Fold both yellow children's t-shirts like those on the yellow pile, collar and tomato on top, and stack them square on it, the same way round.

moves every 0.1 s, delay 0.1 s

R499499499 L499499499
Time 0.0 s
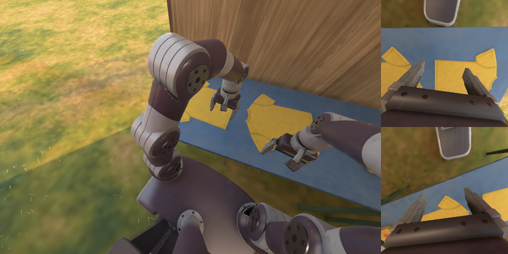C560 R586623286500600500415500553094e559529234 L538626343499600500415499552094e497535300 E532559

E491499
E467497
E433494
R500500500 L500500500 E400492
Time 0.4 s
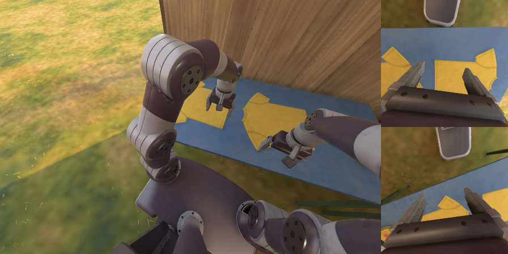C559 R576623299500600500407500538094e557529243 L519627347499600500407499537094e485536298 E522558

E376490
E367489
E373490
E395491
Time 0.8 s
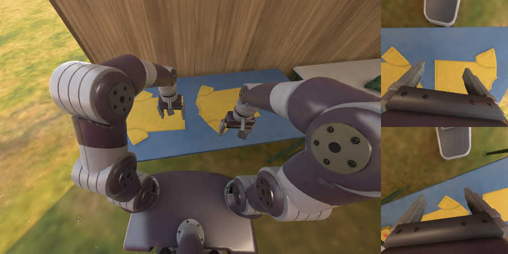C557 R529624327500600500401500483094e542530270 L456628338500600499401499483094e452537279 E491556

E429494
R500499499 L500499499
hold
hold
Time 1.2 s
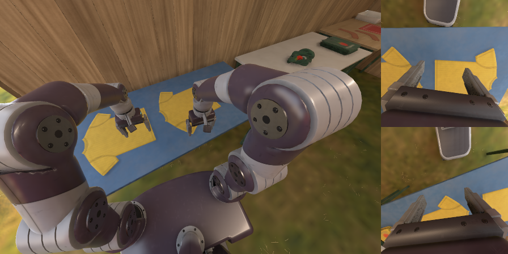C556 R511625330500600500406500466094e535530277 L437628328500600499406499466094e444537269 E480555

hold
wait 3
E490497
E465490
E432481
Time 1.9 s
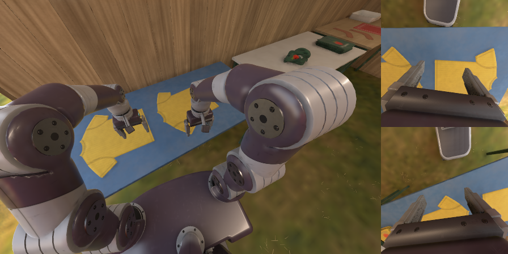C555 R506625331500600500408500461094e532531278 L432628325500600499408499461094e442537266 E478554

E404473
E391469
E399471
E426479
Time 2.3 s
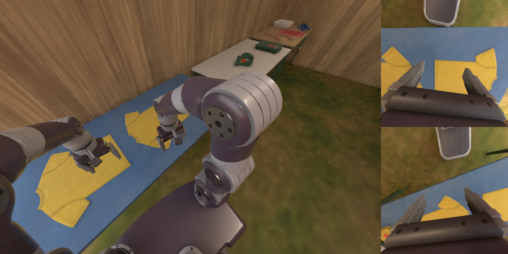C548 R464627322500600500432500427094e510533285 L399631286500600499432499427094e433540237 E453547

hold
hold
hold
hold
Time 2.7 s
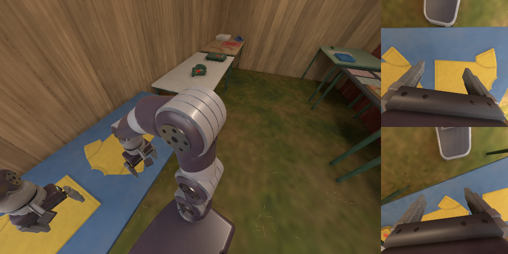C546 R452628315500600500443500418094e502534285 L392632271500600499443499418094e432541226 E445545

hold
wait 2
B500498501
B502491503
B504481505
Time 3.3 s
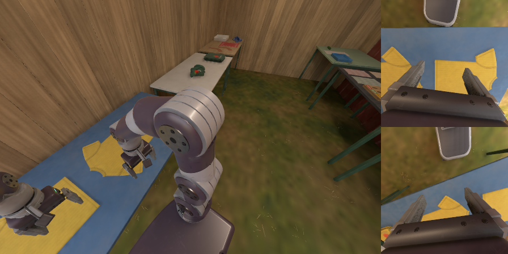C546 R451628315500600501443500418094e502534286 L392632270500600499443500418094e433541227 E445545

B505471508
B507462511
B509453513
B510446515
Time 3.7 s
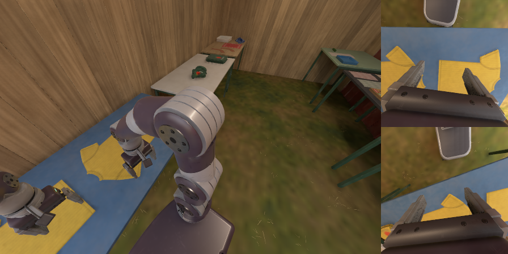C546 R451628316500600501443500418094e503534288 L392632271500600499443500418094e434541229 E445545

B511441517
B513438518
B513435518
B513434519
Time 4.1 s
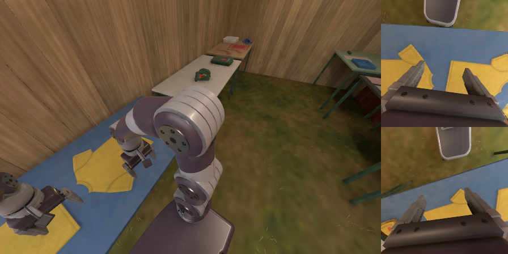C546 R451628315500600501443500418094e501534285 L392632270500600499443500418094e432541226 E445545

B513434519
B513436518
B512439517
B510445516
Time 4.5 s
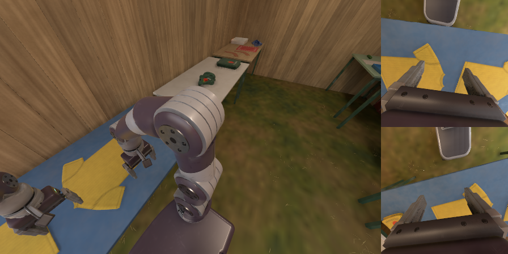C546 R451628315500600500443500418094e501534284 L392632270500600499443499418094e432541226 E445545

B509451514
B508459512
B506467510
B504477507
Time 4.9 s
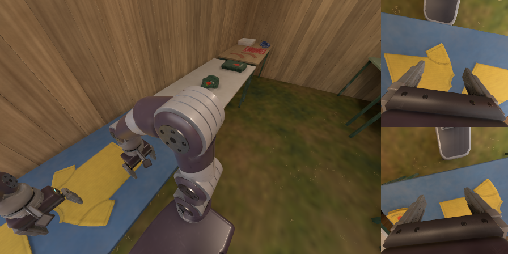C546 R451628315500600500443500418094e501534285 L392631270500600499443499418094e432541226 E445545

B503487504
hold
hold
hold
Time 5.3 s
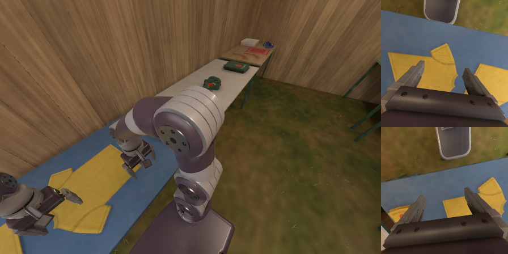C546 R451628315500600500443500418094e501534284 L392632270500600499443499418094e432541225 E445545

hold
hold
R500499512501502501500
R499499523503505502500
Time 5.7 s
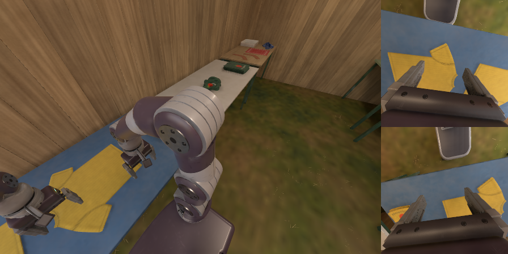C546 R451628317499600501442500418094e501534285 L392632270500600499443499418094e432541226 E445545

R498499530504507503500
R498499535504508503500
R498499541505509503500
R499499544506510504500
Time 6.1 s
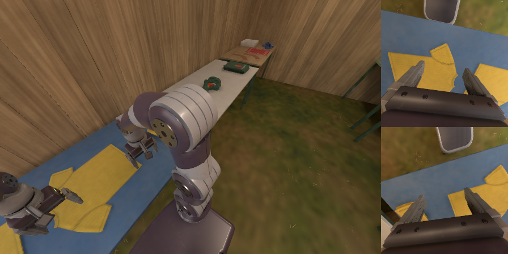C546 R450628330496600506434501425094e497534290 L392632270500600499443499418094e432541226 E445545

R498499547506510504500
R498498549506510504500
R498498551506511504500
R498498551507512504500
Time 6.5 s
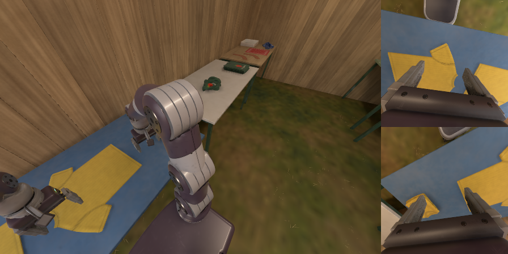C546 R449628350491599514424502435094e492536298 L392632270500600499443499418094e432541226 E445545

R498499551507511504500
R498498550507511504500
R498498548507511504500
R498498546506510504500
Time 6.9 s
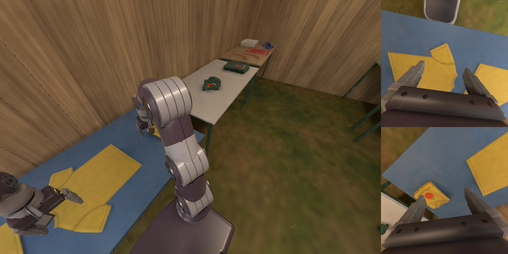C546 R448627372489597524414502449094e488540309 L392632270500600499443499418094e432541226 E445545

R499498542506509504500
R499497538506509504500
R499497533505508503500
R499498527504506502500
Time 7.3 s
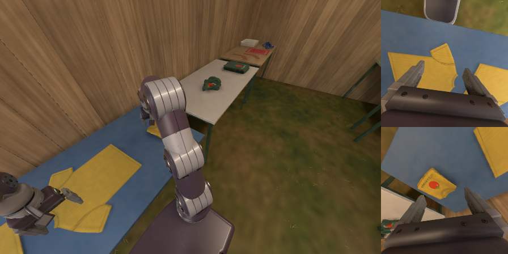C546 R447627392487594532407500463094e485544318 L392632270500600499443499418094e432541226 E445545

R499499515503503502500
R500499505
R501498499
hold
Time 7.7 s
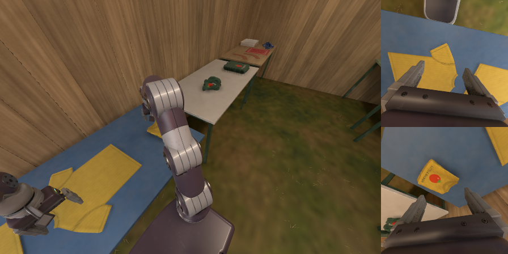C546 R447627396487593535406499465094e485545320 L392632270500600499443499418094e433540226 E445545

hold
hold
hold
R500498498
hold
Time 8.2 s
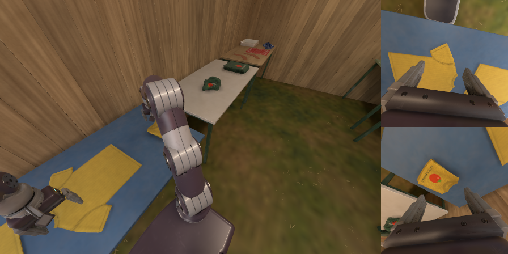C546 R447627396487593535406500465094e485545319 L392632270500600499443499418094e432541226 E445545

R500498498
hold
hold
R496502492499498499497 L500504499500500500497
R491505485498496498492 L501509499500500500493
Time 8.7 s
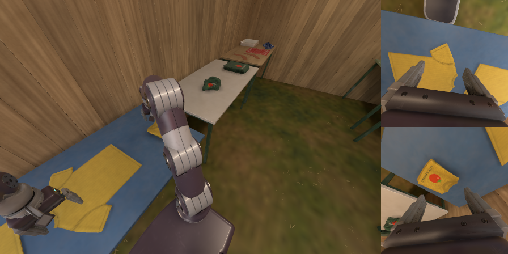C546 R446627395487593534407500464091e484545319 L392632270500600499443499418093e432541226 E445545

R488507480497494498500 L501512498
R487509478497493498495 L500513499500499500495
R486511476497493498500 L500514499
R485513475496492497494 L501516499501500500495
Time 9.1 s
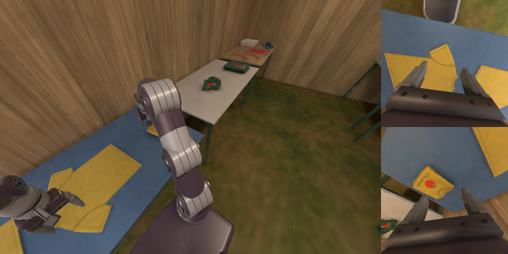C546 R440631386487595529411501455081e482545317 L392638270500600499444499417082e430542228 E445545

R485515474495492497500 L501517499501500500500
R484516473495491497494 L501518499500499500494
R484517473496490497500 L501519499
R484519473495490497493 L501520499501500501494
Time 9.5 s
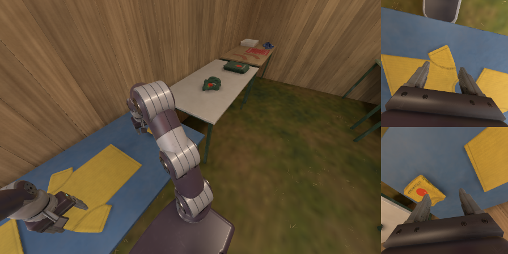C546 R432640373489597520419503442062e477547316 L393648270500600499444499417065e428545231 E445545

R485521473495490497500 L501520499501500501500
R485521474495490497494 L501520499500499500494
R486522475495490497500 L501520500
R487523475495490497494 L501521500501500500494
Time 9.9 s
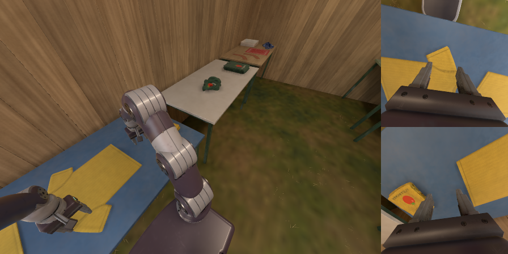C546 R426648364491599513427502432056e471550317 L393656270500600499445499416059e424548235 E445545

R487523476495490497500 L501520499
R488523478495491497495 L501520499500499500495
R490524480496493498500 L501519499
R491524481497494498497 L501518500501499501495
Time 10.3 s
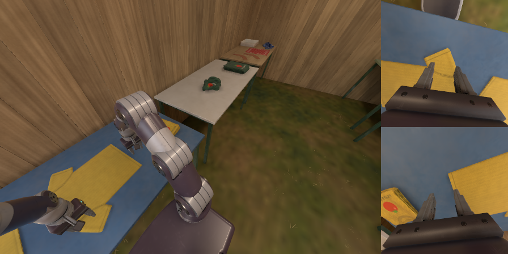C546 R421661353495600504438500422042e464556318 L393666271500600499446500416043e421553239 E445545

R491523483498495498500 L501517500
R492523485498495498496 L501516499500500500496
R493523486498496498500 L500515499500500500500
R495522488499496498500 L500514500500500500497
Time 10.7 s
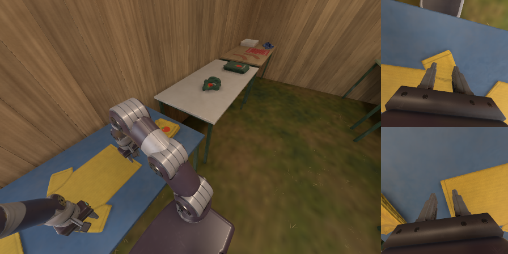C546 R417671347499600501443500418038e457562318 L393673271500600500446500416036e418557243 E445545

R495519490499496499500 L501512500
R496515492499497499500 L501510499501499500500
R499508494 L501505499
R500502497500500500497
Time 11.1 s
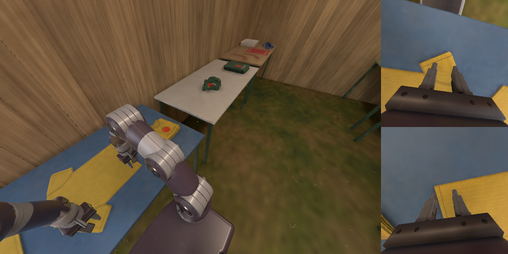C546 R416677344501600500446500416037e453567319 L393677271500600500447500415036e417560244 E445545

R501499499500500500497
hold
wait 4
R501499500 L501498499
hold
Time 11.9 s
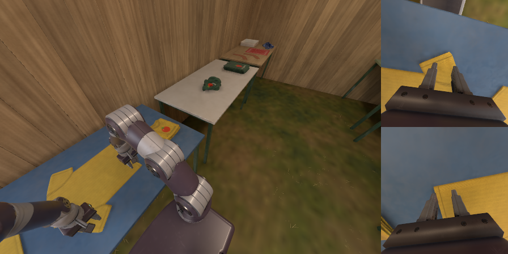C546 R416677344501600500446500416035e452567319 L393677271500600500447500415036e417559244 E445545

hold
R501499499
hold
E502500
E517504
E545512
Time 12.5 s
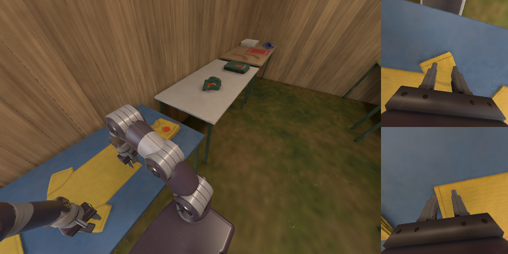C546 R420677348501600500443500418035e456566321 L395677275500600500444500417036e417559248 E447546

E579522
E610530
E629535
E636537
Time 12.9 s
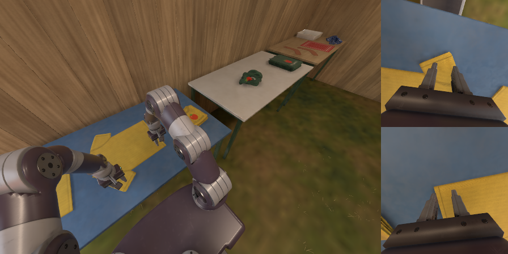C552 R472675371501600500416500445035e494564332 L421674313500600500417500445036e431557279 E469552

E627535
E604529
E570519
hold
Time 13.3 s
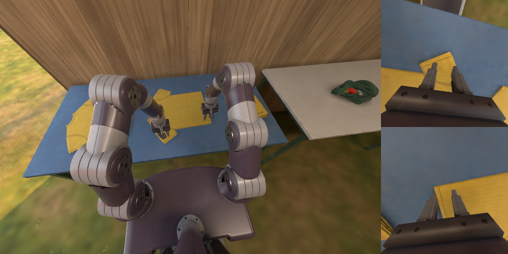C560 R541672371500600500400500490035e543561326 L469672343500600500401500490036e463554308 E497559

hold
hold
hold
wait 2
R500500499 L499500499
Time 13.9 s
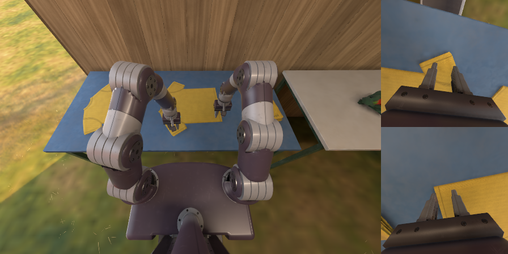C561 R548672369500600499400500496035e548561324 L475671345500600500400500495036e467554311 E500560

R500504499 L499505499
R500509499 L499510498
R501514500 L499514498
R501516500 L499516498500500501500
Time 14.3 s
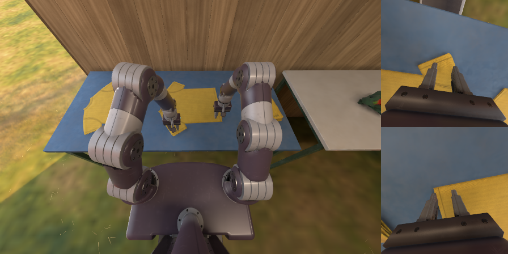C561 R549677369500600499400500496035e549564326 L475676344500600500400500495036e467557313 E500560

R501517500501500501500 L499517497
R501516500 L499516497
R501514499 L499514497501501500500
R501511500 L499511498
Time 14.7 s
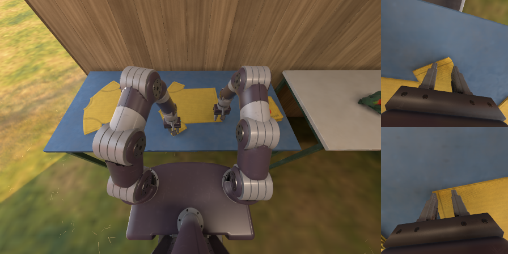C561 R549684369499600500400500496035e549569328 L474683344500600500400500496036e468562316 E500560

R500506499 L499507498
hold
hold
hold
hold
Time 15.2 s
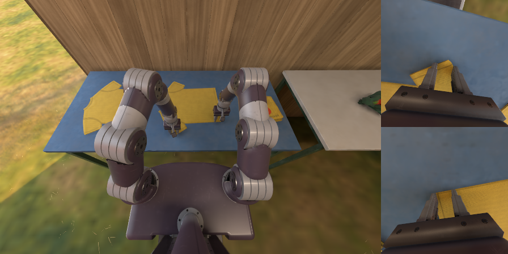C561 R549685369500600500400500496035e549570329 L474685343500600500400500496036e469563317 E500560

R500500500 L500500500
R500501500 L500501500
R500502499 L500502499
R500502499 L500502499
R500502499 L500502499
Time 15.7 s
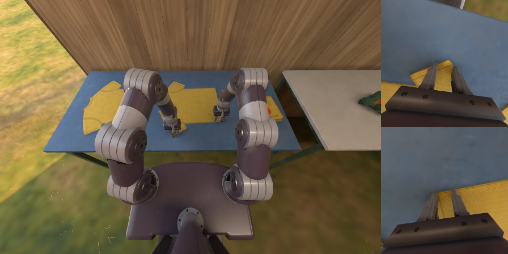C561 R549686369500600500400500496035e549571330 L474686344500600500400500496036e469564318 E500560

R500502499 L499502499
L499502499
L500502499
hold
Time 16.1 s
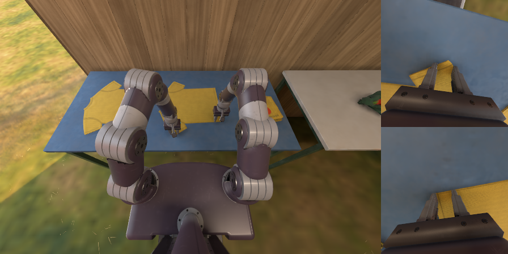C561 R549686370500600501400500496035e549571330 L474686344500600501400500496036e469564318 E500560

R499503499
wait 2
R500502499
hold
R500502499500500500494 L500502499500500500492
R499502499
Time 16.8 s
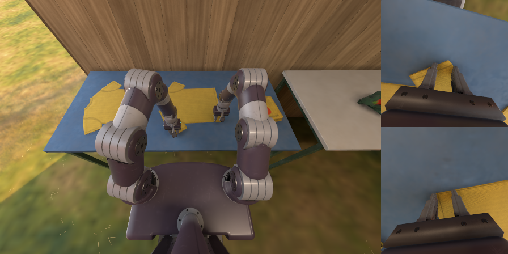C561 R550686370500600501400500496029e549571330 L474686344500600501400500496028e469564318 E500560

R498502498499500501495 L499502498499500501496
R498502498
R498502498500500500494 L499502498500499500494
R497502498500500500500
